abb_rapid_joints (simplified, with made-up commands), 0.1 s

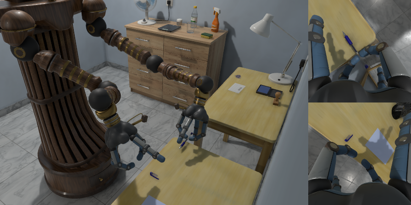R joints -34 59 64 103 -34 -97 44, 834 -331 98, 55 0 -84, 1 -100 0, 24, tips 0 -23 162, 140 0 163, 0 21 161, -141 0 162. L joints 12 64 -49 51 72 -85 29, 890 1 6, 3 -53 -84, -100 -6 1, 4, tips 0 12 162, 128 0 171, 0 -12 162, -116 0 176. Torso joints 150. Camera 1252 -838 794, -47 70 -54, 83 56 0
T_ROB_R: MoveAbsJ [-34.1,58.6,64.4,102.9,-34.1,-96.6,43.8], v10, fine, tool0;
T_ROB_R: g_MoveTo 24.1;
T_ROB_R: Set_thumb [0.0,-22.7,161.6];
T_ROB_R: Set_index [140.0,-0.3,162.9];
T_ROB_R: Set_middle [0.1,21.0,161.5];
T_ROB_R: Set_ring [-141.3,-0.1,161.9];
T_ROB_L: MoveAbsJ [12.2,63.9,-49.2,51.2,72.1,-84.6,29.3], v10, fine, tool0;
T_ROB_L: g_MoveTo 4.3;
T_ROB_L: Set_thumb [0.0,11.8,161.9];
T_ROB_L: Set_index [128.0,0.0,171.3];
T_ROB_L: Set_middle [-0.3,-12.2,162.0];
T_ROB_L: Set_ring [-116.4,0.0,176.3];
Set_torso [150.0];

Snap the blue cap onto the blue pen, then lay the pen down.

T_ROB_R: g_MoveTo 27.1;
T_ROB_R: Set_thumb [0.0,-23.1,162.6];
T_ROB_R: Set_index [146.7,-0.3,157.4];
T_ROB_R: Set_middle [0.1,23.7,163.1];
T_ROB_R: Set_ring [-146.4,-0.1,157.2];
T_ROB_L: MoveAbsJ [12.6,65.2,-50.3,51.7,73.5,-84.9,30.2], v150, fine, tool0;
T_ROB_L: g_MoveTo 0.0;
T_ROB_L: Set_thumb [0.0,7.4,159.0];
T_ROB_L: Set_index [122.0,0.0,174.8];
T_ROB_L: Set_middle [0.0,-4.5,156.2];
T_ROB_L: Set_ring [-115.0,0.0,177.1];
